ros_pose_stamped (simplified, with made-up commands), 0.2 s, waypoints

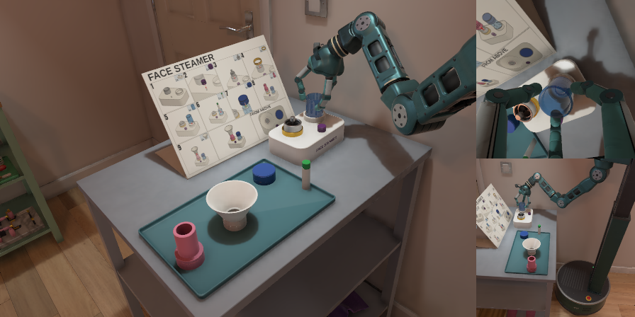R 618 1 120, 19 19 -96, -68 -68 -27, 52, tips 0 -33 151, 31 18 152, -30 17 151. Base. Camera -226 585 601, 78 -30 -55, -41 -91 -9
pose: {position: {x: 0.6178, y: 0.0006, z: 0.1199}, orientation: {x: -0.915, y: 0.380, z: -0.053, w: 0.123}}
gripper: {position: 0.0521}
thumb: {thumb_x: 0.0000, thumb_y: -0.0333, thumb_z: 0.1510}
index: {index_x: 0.0305, index_y: 0.0176, index_z: 0.1518}
middle: {middle_x: -0.0299, middle_y: 0.0173, middle_z: 0.1514}
base: {forward: 0.0000, left: 0.0000, turn_left: 0.000}

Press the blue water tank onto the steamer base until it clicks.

pose: {position: {x: 0.6098, y: 0.0079, z: 0.1490}, orientation: {x: -0.915, y: 0.376, z: -0.070, w: 0.128}}
gripper: {position: 0.0645}
thumb: {thumb_x: 0.0000, thumb_y: -0.0405, thumb_z: 0.1520}
index: {index_x: 0.0354, index_y: 0.0202, index_z: 0.1517}
middle: {middle_x: -0.0342, middle_y: 0.0196, middle_z: 0.1519}
base: {forward: 0.0000, left: 0.0000, turn_left: 0.001}
